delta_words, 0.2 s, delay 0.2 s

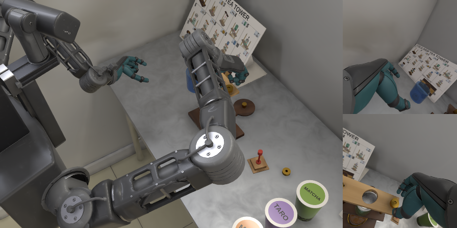R 107 900 833, 0 100 0, 96 0 27, 41, tips 15 19 125, 24 75 126, 6 74 125, -10 41 65. L -183 1013 1016, 81 58 11, 13 0 -99, 47, tips 15 -4 124, 16 -89 126, 6 -44 74, -10 -40 66. Base. Camera 2010, -6 78 62, 100 8 0

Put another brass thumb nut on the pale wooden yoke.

R up 4 open 8t500488501i497515501m499483488r500500500 L close 1t500500500i500500500m500500500r500500500 B500500500
